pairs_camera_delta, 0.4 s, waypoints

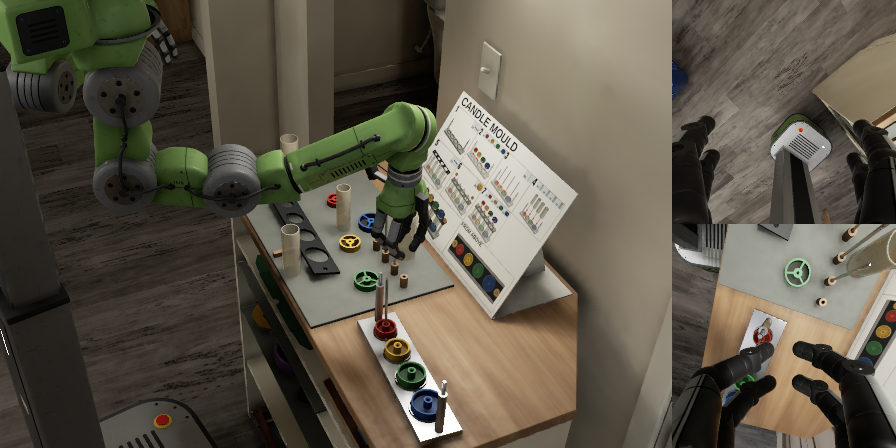R 117 38 1592, -1 78 63, 72 -43 54, 17, tips 19 -16 147, 18 16 147, -18 15 146, -18 -16 146. L -463 -413 2083, -1 79 61, 95 20 -25, 126, tips 18 74 147, 18 -74 147, -18 -74 147, -18 74 147. Base. Camera 1200, 0 -79 -61

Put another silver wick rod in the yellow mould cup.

R: position x=+16 y=-52 z=+114 rotation rx=-1.1 ry=+7.8 rz=+6.3 thumb thumb_x=+0 thumb_y=+0 thumb_z=+0 index index_x=+0 index_y=+1 index_z=+0 middle middle_x=+0 middle_y=-1 middle_z=+0 ring ring_x=+0 ring_y=+0 ring_z=+1 | L: position x=+0 y=+0 z=+1 rotation rx=-0.1 ry=+0.0 rz=+0.0 | base forward=+0 left=+0 turn_left=+0.0
